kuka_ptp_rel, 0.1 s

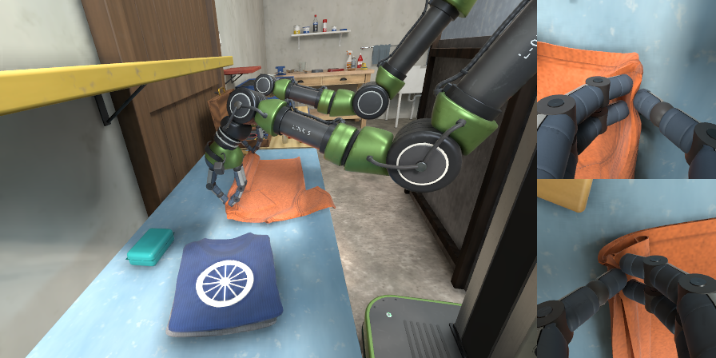R joints 9 26 78 12 -66 162, 687 -296 65, 0 0 -100, -99 -14 0, 0, tips 0 -8 144, 12 4 146, -12 3 146. L joints -17 21 86 -17 -71 -155, 637 83 64, -1 1 -100, 99 14 -1, 0, tips 0 13 145, 12 -4 147, -12 -4 146. Torso joints 618. Base. Camera 393 623 389, 23 -87 -43, -97 -22 -6

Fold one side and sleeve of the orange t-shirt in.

R: PTP_REL {A1 -0.24, A2 1.35, A3 -2.78, A4 -0.01, A5 1.45, A6 -0.07}
L: PTP_REL {A1 0.35, A2 1.10, A3 -2.26, A4 0.08, A5 1.22, A6 0.01}
